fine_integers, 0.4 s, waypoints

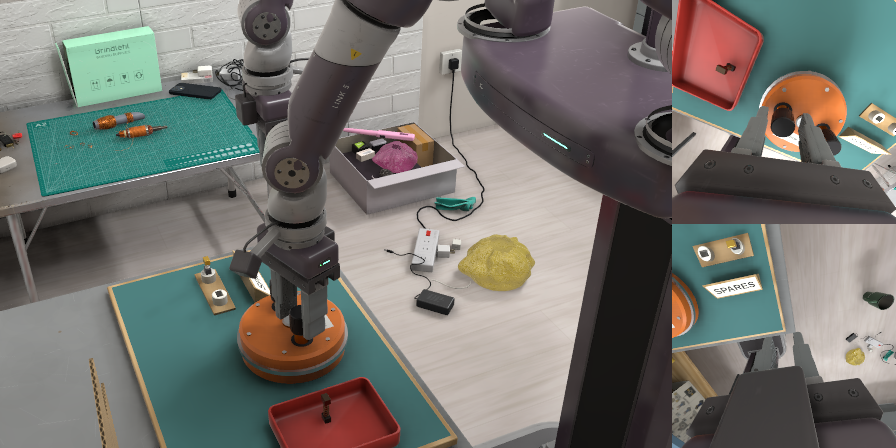R 391 -262 152, -1 0 -100, 1 -100 0, 26. L 460 17 96, 1 0 -100, 33 -94 0, 42. Base. Camera 717 758 755, -32 -77 -56, -92 39 -1
39117,-26194,15168,-31415,-210,90,2582,45956,1687,9630,30940,5263,105,4182,0,0,0

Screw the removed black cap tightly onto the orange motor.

39076,-26147,15182,-31474,-236,139,2582,45956,1687,9630,24710,19319,-6,4182,48,-9,8
